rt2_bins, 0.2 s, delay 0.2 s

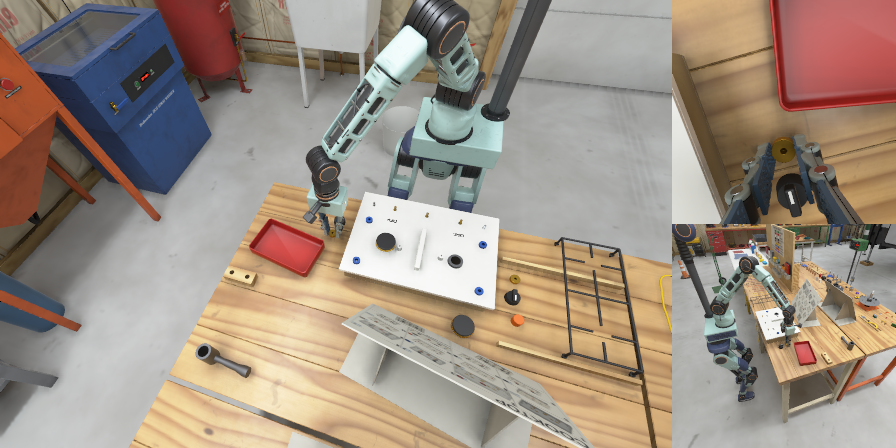R 439 -269 892, -1 0 -100, 0 -100 0, 24. Base. Camera 934 -41 1717, -52 -22 -82, -31 95 -6

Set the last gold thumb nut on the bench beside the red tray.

0 128 128 127 128 128 128 218 128 128 128
